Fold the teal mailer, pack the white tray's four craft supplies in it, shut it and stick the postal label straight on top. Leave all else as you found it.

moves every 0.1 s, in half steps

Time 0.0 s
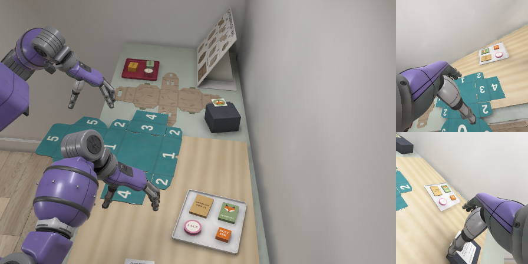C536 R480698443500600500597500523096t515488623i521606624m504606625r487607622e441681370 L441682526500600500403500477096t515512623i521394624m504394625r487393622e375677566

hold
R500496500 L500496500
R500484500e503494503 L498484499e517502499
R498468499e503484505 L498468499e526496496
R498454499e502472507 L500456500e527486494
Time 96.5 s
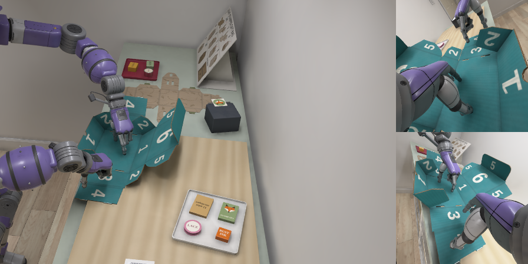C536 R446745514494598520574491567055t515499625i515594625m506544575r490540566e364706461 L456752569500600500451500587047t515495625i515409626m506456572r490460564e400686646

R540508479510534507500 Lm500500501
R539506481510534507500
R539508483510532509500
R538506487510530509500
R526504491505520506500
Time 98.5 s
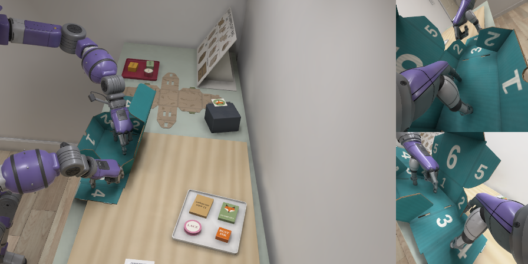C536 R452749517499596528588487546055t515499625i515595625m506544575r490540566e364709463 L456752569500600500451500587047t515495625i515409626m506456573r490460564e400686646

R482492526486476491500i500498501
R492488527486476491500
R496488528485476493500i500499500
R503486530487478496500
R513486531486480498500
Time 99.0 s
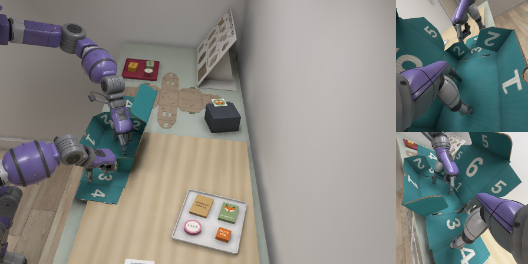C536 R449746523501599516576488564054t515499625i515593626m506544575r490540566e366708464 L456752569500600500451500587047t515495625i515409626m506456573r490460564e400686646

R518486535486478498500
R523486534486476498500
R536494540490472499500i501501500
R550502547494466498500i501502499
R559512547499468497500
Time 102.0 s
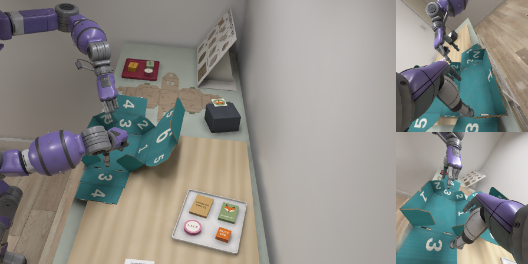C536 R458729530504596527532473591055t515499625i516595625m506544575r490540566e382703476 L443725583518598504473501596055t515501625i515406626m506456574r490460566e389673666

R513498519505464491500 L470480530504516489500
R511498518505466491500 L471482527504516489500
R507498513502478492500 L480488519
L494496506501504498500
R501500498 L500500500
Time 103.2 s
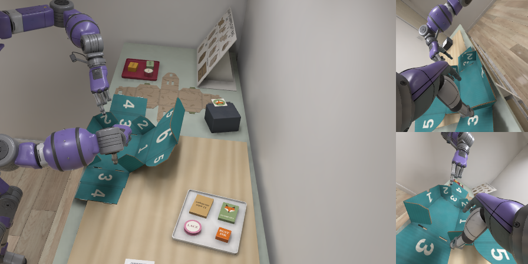C536 R460728533504595530509469595055t515499625i516595625m506544575r490540566e389700484 L438722588526597504483500599055t515501625i515406626m506456574r490460566e384672672

hold
hold
Rt505502501i500502500m500500501
Rt532521499i502511497m499499515r500500507
Rt554548487i506531487m498529545r499508533
Rt549571467i509540478m498582543r495549553
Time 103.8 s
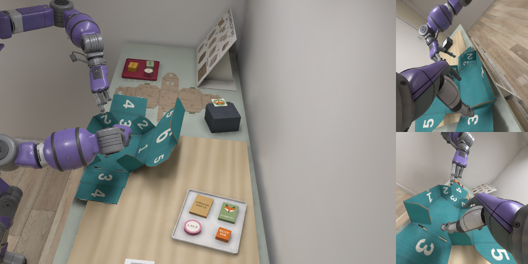C536 R460728533504595530509469595041t561531619i520617618m505556611r489542590e389700484 L438722588526597504483500599055t515501625i515406626m506456574r490460566e384672672

Rt515578454i509534476m499601512r494593531
Rt486560462m500573484r494590498
Rt483531479m501530483
Rt492507496i500495504m500506495
Rt502493507i498455522m500475515r500493505
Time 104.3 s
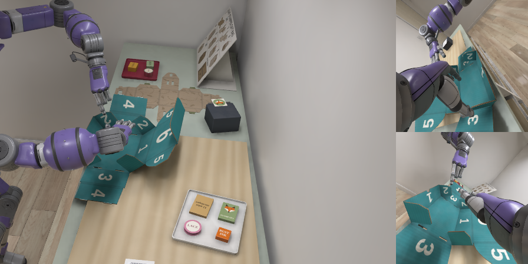C536 R460728533504595530509469595026t561601576i526638602m504646609r483640603e389700484 L438722588526597504483500599055t515501625i515406626m506456574r490460566e384672672

Rt497483517i495412505m500420512r503446518
Rt486475522i495412461m501398471r506405492
Rt472473518i496450445m501427444r506415451
Rt478483509i499489463m501474451r503456444
Rt489490505
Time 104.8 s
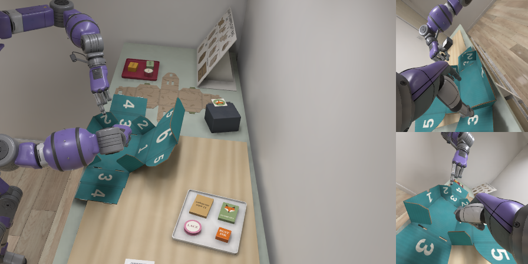C536 R460728533504595530509469595000t536569601i521542565m505539570r490536567e389700484 L438722588526597504483500599055t515501625i515406626m506456574r490460566e384672672

Rt497496501i500500497m500500493
Rt499497501m500501495r500501494
Rt504483514r500502495
Rt501473517
Rt493472516
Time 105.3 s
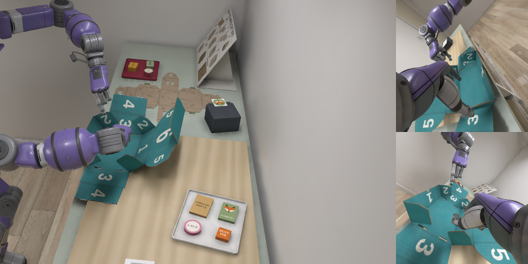C536 R460728533504595530509469595000t537547617i521542563m505540564r490538559e389700484 L438722588526597504483500599055t515501625i515406626m506456574r490460566e384672672

Rt487466512
Rt483463507
Rt486462502
Rt491472498
Rt496483498
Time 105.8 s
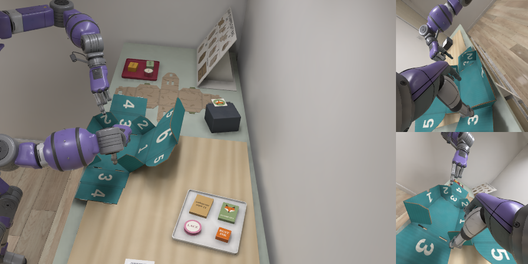C536 R460728533504595530509469595030t516497625i521542563m505540564r490538559e389700484 L438722588526597504483500599055t515501625i515406626m506456574r490460566e384672672

Rt499490498
Rt499493498
hold
hold
hold
Lt500503500i500497500
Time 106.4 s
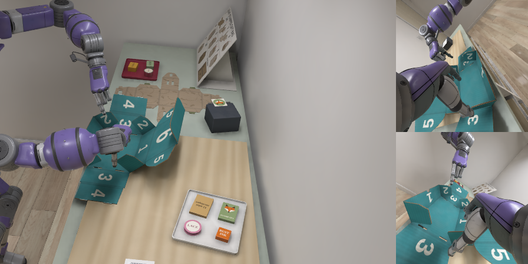C536 R460728533504595530509469595039t515488623i521542563m505540564r490538559e389700484 L438722588526597504483500599055t515501625i515405626m506456574r490460566e384672672

Lt500507499i500493499
Lt500509499i500491499
Lt500508498i500492498
Li500496499
hold
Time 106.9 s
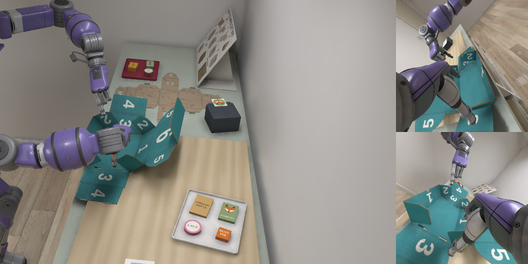C536 R460728533504595530509469595039t515488623i521542563m505540564r490538559e389700484 L438722588526597504483500599072t515512623i515394624m506456574r490460566e384672672

hold
hold
hold
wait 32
R504502499 L477514472500506500500t500491502i500510502e509498490
R509506499 L457528443498512499500t500486502i500515502e518504483
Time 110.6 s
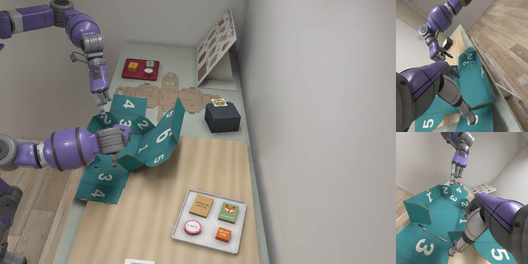C536 R460728533504595530509469595039t515488623i521542563m505540564r490538559e389700484 L438722588526597504483500599071t515512622i515395624m506457574r490460566e384672672

R511506499501500498500 L445534426497516497500t500486502i500515501
R511506499 L445536428497516497500i500511500
R513504500499500496500 L445538433497516497500i500510500
R513506500 L445542433496514499500t500498498i500511500
R513508500499500496500 L449548434496514499500t500494499i500510500
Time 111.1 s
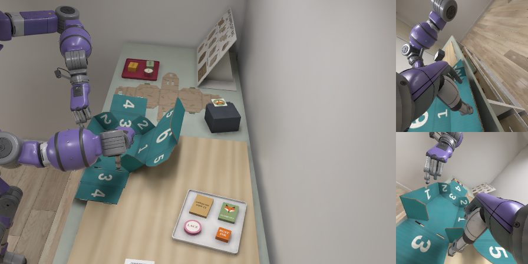C536 R463730533506595530508469595039t515488623i521542563m505540564r490538559e391700486 L423732569528596498498503600043t515495625i515419626m506456574r490460566e390677664

R511508499 L456554438496514499500t500491500i500505500
R511508499 L476562455t500490500i500503500
R511506499499500497500 L498560472498506499500t500495500e510532474
L508540488t501494499i501511498m500500499r500500499e505516485
L505516497t500500499i500501500m500500501r500501500
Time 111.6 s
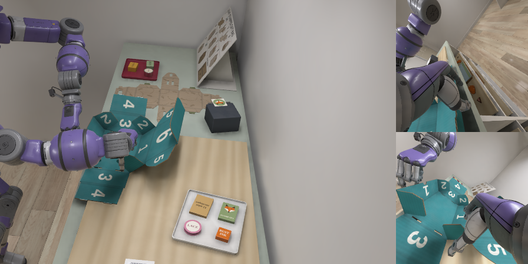C536 R466732533508595530508470595039t515488623i521542563m505540564r490538559e392699488 L418746558528596494506505600027t515484624i515428625m506457574r490460566e394686656

Lt500499500i500499500m500500501r500500501
Lt500498500i500495500r500500501
Li500498500
hold
L501498498
hold
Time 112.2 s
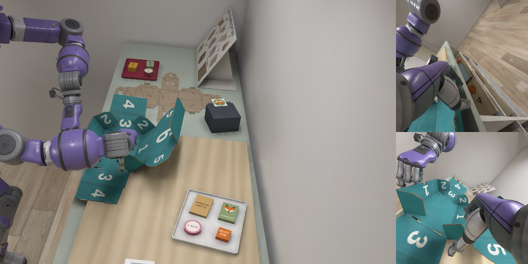C536 R466732533508595530508470595039t515488623i521542563m505540564r490538559e392699488 L419746558528596494506505600025t515481624i515425625m506457575r490460567e394686656

L502498501
hold
hold
hold
R504532499
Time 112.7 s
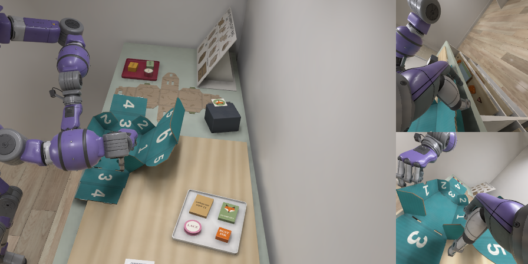C536 R466732533508595530508470595039t515488623i521542563m505540564r490538559e392699488 L419746558528596494506505600025t515481624i515425625m506457575r490460567e394686656

R507562498 L501500498
R502566501 L509496499
R496544501 L518492497
R485522502 L524490497
R475520501499500502500m500499500 L524492497
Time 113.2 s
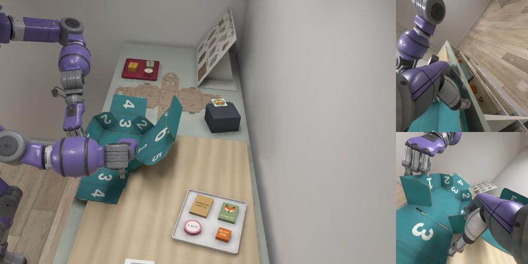C536 R465741533509595531507469595039t515488623i521542563m505541563r490538559e391702491 L421744558529596494506505600025t515481624i515425625m506457575r490460567e395685655

R468520501500500508500m500499501e479518475 L524492497
R468518503500500513500m500498502e484514478 L522492496
R470518503500500515500m500499503 L520494498
R469516505499500516500m500499504 L517496499i499500500
R469516505499500516500m500501504 L517496499
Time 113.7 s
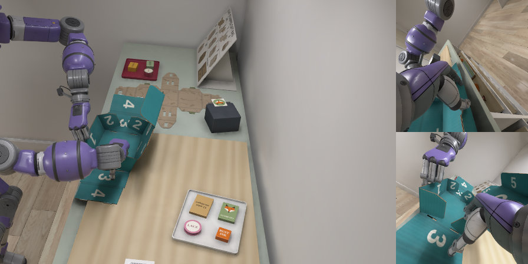C536 R457743534501595531510469595038t515488623i521542563m505539564r490538559e386706485 L426743557528596494506505600025t515481624i515426625m506457575r490460567e396683654

R469514505501500517500 L517496499
R470514503502500515500m500502500 L517496499
R472514504498498514500m500502497 L517496499
R472518504493498510500m500500497r500499500 L518496497
R474520502490498505500 L515496498
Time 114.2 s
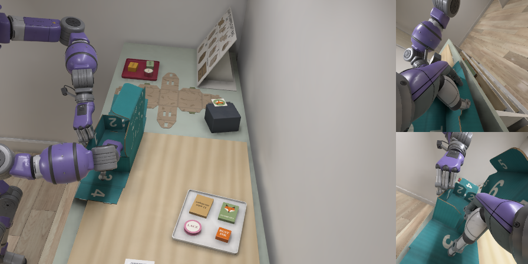C536 R450745535491595530512471595039t515488623i521542563m505541564r490538559e384708483 L430742557528596494506505600025t515481624i515426625m506457575r490460567e397682653

R482522498490500497500 L511496499
R488524498492500491500
R494528498494500494500
R498526499r501501499 L502498501501500496500
R502526501497500503500r501501500 L496488505506502487500
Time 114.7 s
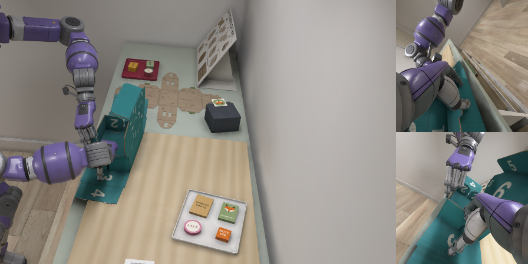C536 R447747535498597525510475596039t515488623i521542563m505540564r490537558e380710480 L431741557529595494506505600025t515481624i515426625m506457575r490460567e397682652

R503526499499500504500r501502500 L488476511512502476500
R503526499r501502502 L483468514516504469500e499470510
Ri500500501 L485468514516504467500
Ri500500502r500500503 L494468513516504467500
Rr500499503 L503468511516504467500
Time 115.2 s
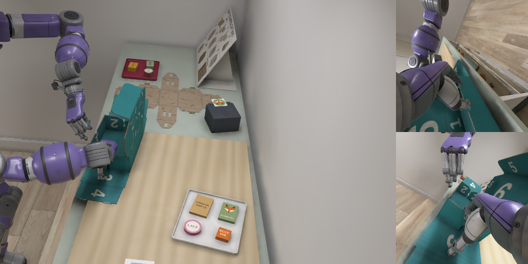C536 R448747535499597526509474596039t515488623i521542563m505540564r490539559e380711480 L428733561552585504508491599025t515481624i515426625m506457575r490460567e397677655

Ri500500502r500498502 L512470510516506467500
Rr500497499 L518470510516506467500
Rr500498496 L522472511516504467500
Ri500500499r501499494 L524472512516504469500
Ri500500498r501502495 L526472512516504467500
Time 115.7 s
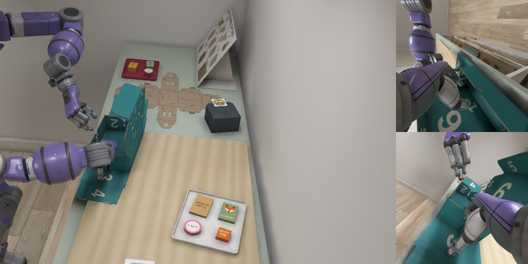C536 R448747535499597526509474596039t515488623i521542564m505540564r490536557e380711480 L432724564575565512508474596025t515481624i515426625m506457575r490460567e397673654

Ri499500497r501504498 L526474510516504467500
Rr501505502 L526474510516506467500e502484492
Rr501503504 L526472510516506469500e501480496
Ri500500502r500501506 L526472512516504469500
Ri501500504r499499507 L524476512515504471500
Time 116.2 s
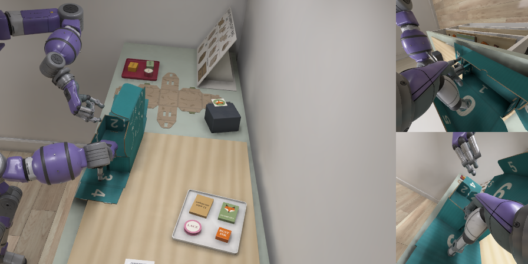C536 R448747535500597526509474596039t515488623i520542561m505540564r491540558e380711480 L439716567590540515502460591025t515481624i515426625m506457575r490460567e398669653

Ri502501506r499499507 L519486508510502480500
Ri502501506r499498504
Rr500496499
Ri499500501r501497495 L503502499
Ri497499496r502499493
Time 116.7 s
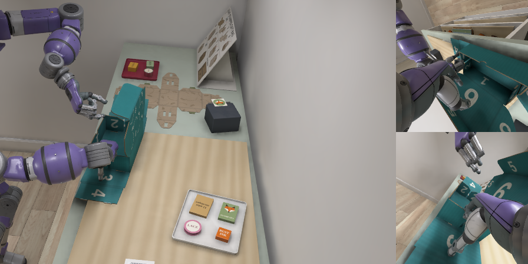C536 R448747535499596526509474596039t515488623i522543568m505540564r489537563e380711480 L441713568594531516499455589025t515481624i515426625m506457575r490460567e398669653

Ri497499494r503502492
R499526496i497500494r503502493 L505504497
Ri498500495r503504497 L507506498
Ri500499498r501503502
Ri503499502r499501505
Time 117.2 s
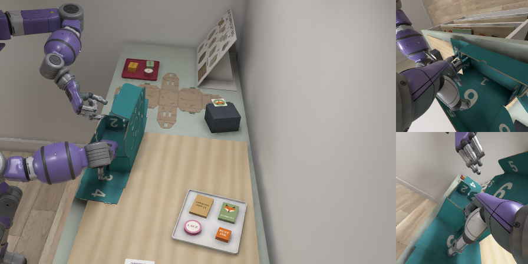C536 R448747535499597526509474596039t515488623i518542559m505540564r493539553e380710480 L441714568594531516499455589025t515481624i515426625m506457575r490460567e398669653

Ri503499506r497498507
Ri503499507r497498507
Ri502500508r497499508
Ri501501507r498500507
Ri499503505r500500502
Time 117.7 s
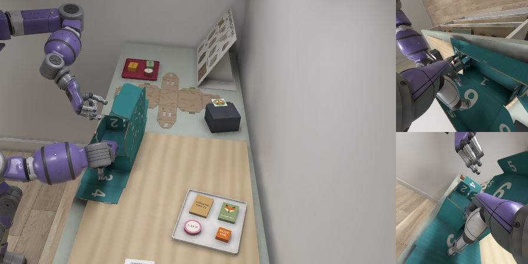C536 R448747535499597526510474596038t515488623i523541565m505540564r488537564e380710480 L441714568594531516499455589025t515481624i515426625m506457575r490460567e398669653

Ri498503503r503500495
Ri498503500r503501492
Ri498501497
Ri497499495
Ri498497496
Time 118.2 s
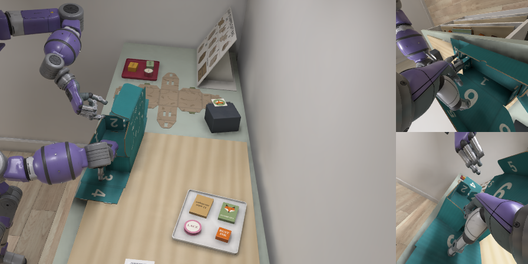C536 R448747535499597526509474596040t515488623i519544563m505540564r490539558e380710480 L441714568594531516499455589025t515481624i515426625m506457575r490460567e398669653

Ri500496497
Ri502497500
Ri502500502
Ri501502503
hold
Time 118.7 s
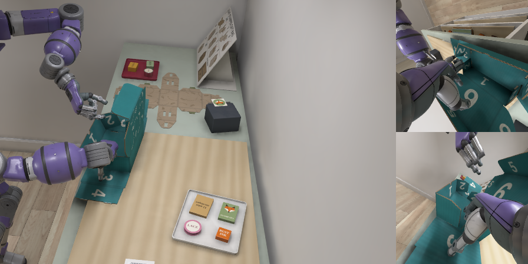C536 R448747535500597526509474596038t515488623i520541562m505540564r490539558e380711480 L441714568594531516499455589025t515481624i515426625m506457575r490460567e398669653

hold
L511502497
L548502494500502500500
L589500490
L612500491e510490480
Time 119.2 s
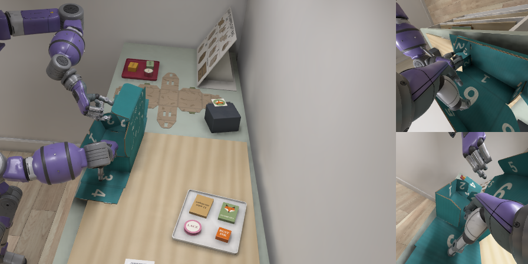C536 R448747535500597526509474596039t515488623i520542563m505540564r490539558e380711480 L450714567594531516500455589025t515481624i515426625m506457575r490460567e399669652

L612500491e513488473
L586500491
L561498494
L544502495
L539502495
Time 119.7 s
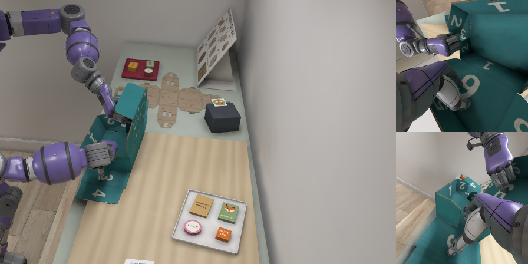C536 R448747535500597526509474596039t515488623i520542563m505540564r490539558e380711480 L469713565594531515500455590025t515481624i515426625m506457575r490460567e401667646

L541504496i501500500
L543506497
L543512497
L545516497i500501500
L545520497
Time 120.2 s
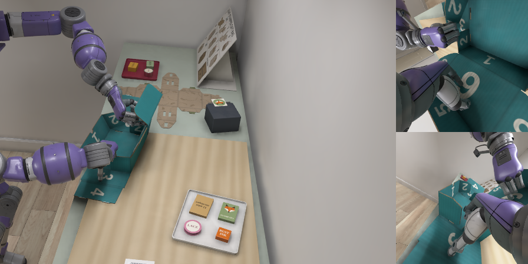C536 R448748535500597526509474596039t515488623i520542563m505540564r490539558e380711480 L478714564594531515500456590025t515481624i516425625m506457575r490460567e403668641

L536520499
L499506502
L463490505i499500500e493490521
L437482508e487484534
L428484509e485488535
